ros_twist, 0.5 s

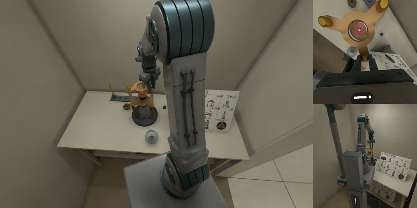R 497 -22 343, -6 -4 -100, 46 -89 1, 21. Base. Head -19 52. Camera -5 125 861, 58 -21 -79, -33 -94 0

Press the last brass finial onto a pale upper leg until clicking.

twist: {linear: {x: 0.000, y: 0.000, z: -0.024}, angular: {x: 0.00, y: 0.00, z: 0.00}}
gripper: {position: 0.000}
cmd_vel: {linear: {x: 0.000, y: 0.000}, angular: {z: 0.000}}
head: {pan: 0.00, tilt: 0.00}
